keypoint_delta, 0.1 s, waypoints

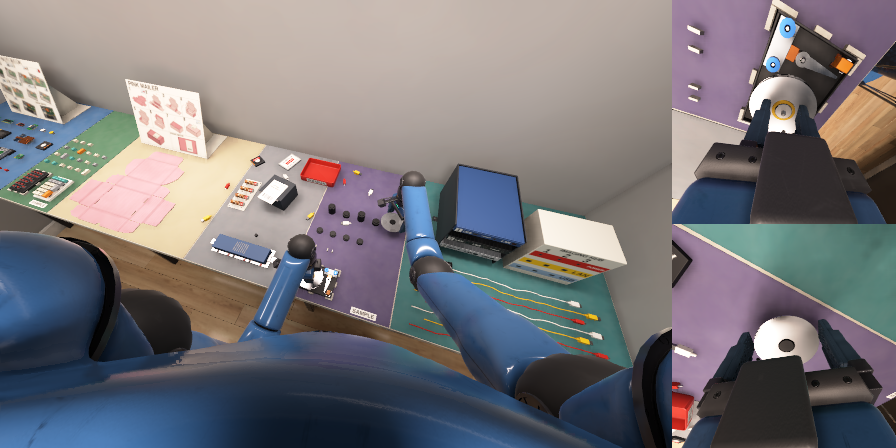R 250 771 499, 1 100 0, 33 0 -94, 93. L -95 789 273, 0 100 0, -6 0 -100, 38. Base. Camera 821, 0 85 53, 100 0 0

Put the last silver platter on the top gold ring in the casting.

R500500501501501490495501506 L501493500498501496498500505 B500500500
